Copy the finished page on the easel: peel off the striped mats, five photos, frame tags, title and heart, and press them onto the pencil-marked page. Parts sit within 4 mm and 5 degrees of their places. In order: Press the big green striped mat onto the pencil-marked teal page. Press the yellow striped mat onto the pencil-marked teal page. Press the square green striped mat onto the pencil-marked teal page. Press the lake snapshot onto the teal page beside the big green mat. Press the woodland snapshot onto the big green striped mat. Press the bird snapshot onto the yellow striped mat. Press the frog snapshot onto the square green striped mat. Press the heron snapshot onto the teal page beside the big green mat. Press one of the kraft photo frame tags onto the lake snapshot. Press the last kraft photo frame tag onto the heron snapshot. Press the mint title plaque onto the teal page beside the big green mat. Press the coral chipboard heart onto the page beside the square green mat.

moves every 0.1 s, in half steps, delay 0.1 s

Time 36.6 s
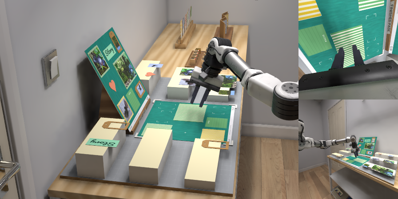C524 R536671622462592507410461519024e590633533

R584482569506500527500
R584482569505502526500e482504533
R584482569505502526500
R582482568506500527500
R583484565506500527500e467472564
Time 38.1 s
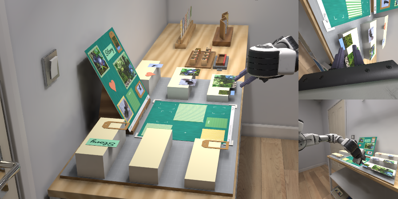C524 R576667654426566515436425514024e577614565

R496528501501502513500e498482518
R490542504504502519500e499474534
R484548504505502520500e499472540
R479540503504500516500e500468541
R476530503e503464533
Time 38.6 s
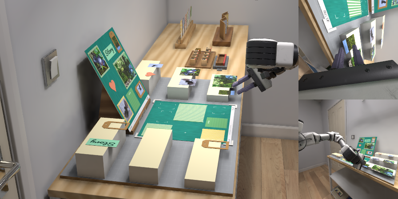C524 R573676654418555518447416512024e577608573

R477512505e504466516
R486496502e504474502
R491480503500500500500
R496474501
R496468501
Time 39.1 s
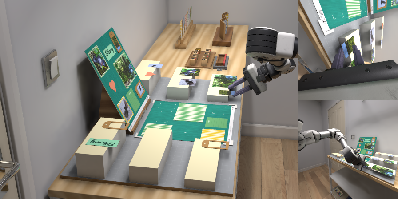C524 R569674655418554518447416512024e578602575

R497472500
R496480501
hold
hold
hold
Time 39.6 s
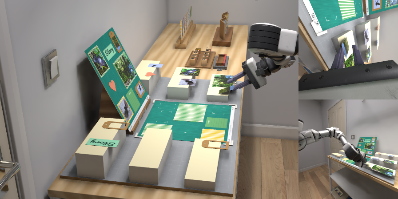C524 R569670655418554518448416512024e578599573

R500500500500500500476
hold
hold
hold
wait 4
R478488494499500493500
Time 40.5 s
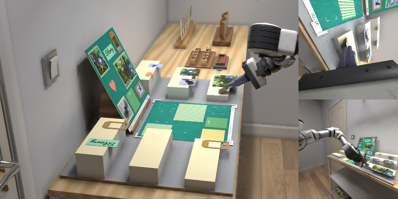C524 R569670655418554518448416512000e578599573

R452476484498500489500
R426466476496500481500
R413464474497500479500
R405464474495500477500e520500421
R403468473495500477500e514516435
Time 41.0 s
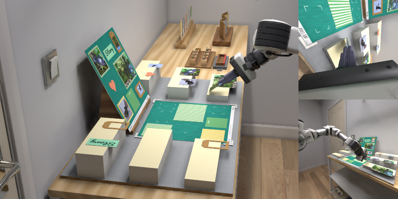C524 R554664651425565516437424514000e583593556

R405482474495500477500
R403490478497500479500
R407504483496500481500
R407514485496500484500
R413526488498500486500
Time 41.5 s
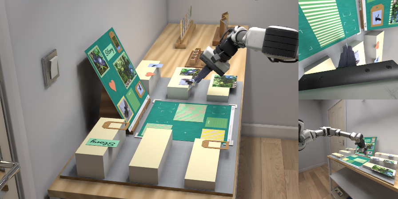C524 R530660645439578513424437517000e584597551

R417532490498500486500
R420536490498500489500
R422538493496500490500
R432532495497500491500
R448526497499500493500
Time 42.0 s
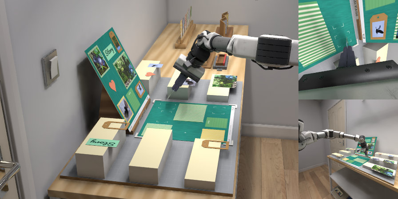C524 R509668643448585511417447518000e580605558

R469514496
hold
R499498499500500500500
R501500501
hold
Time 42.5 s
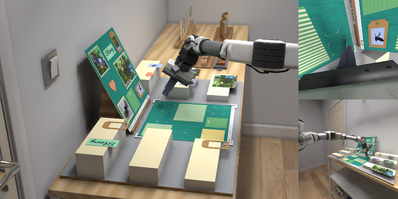C524 R503671643450586511416449518000e579607560

R501504501
R500510500
R501514501500500500540
R501510501500500500540
R501502501500500500540
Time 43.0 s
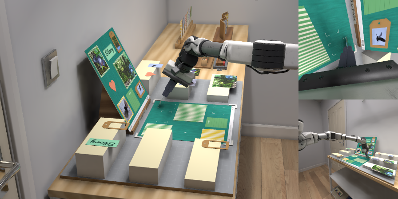C524 R504673643450586511416449518000e579608560

R500500500500500500540
R500500500500500500540
R500500500500500500532
hold
hold
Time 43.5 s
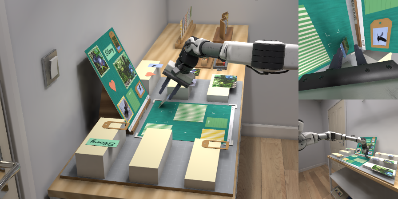C524 R504673643450586511416449518042e579608560

R500504500499500496500
R504508499496500487500
R507514499494500476500
R507518499493500469500
R506520497493500466500
